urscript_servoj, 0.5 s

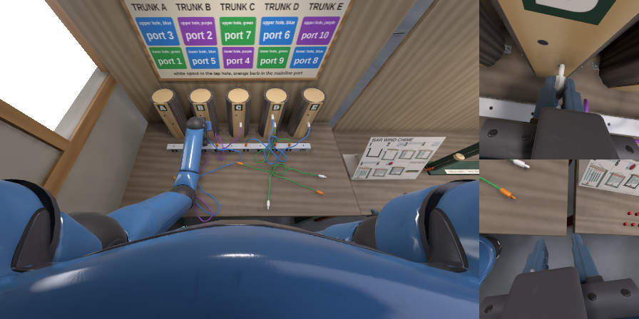R joints 87 -5 130 30 -106 -91, 206 -550 1093, 50 -22 -84, 20 -91 35, 36. L joints -3 20 80 -2 -62 4, 694 192 1012, 62 0 -79, 1 -100 0, 14. Torso joints 831. Base. Head 0 62. Camera 92 -1 1738, 47 0 -88, 0 -100 0
servoj([1.5127, -0.0932, 2.2670, 0.5284, -1.8479, -1.5809]) # right
rq_move(159) # right
servoj([-0.0494, 0.3496, 1.3982, -0.0388, -1.0832, 0.0636]) # left
rq_move(216) # left
set_torso([0.831])
set_base([0.000, 0.000, 0.0000])
set_head([0.0004, 1.0813])

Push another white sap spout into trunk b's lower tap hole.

servoj([1.5088, -0.0933, 2.2672, 0.5261, -1.8466, -1.5785]) # right
servoj([-0.0448, 0.3574, 1.3943, -0.0360, -1.0864, 0.0583]) # left
rq_move(254) # left
set_base([0.000, 0.000, 0.0005])
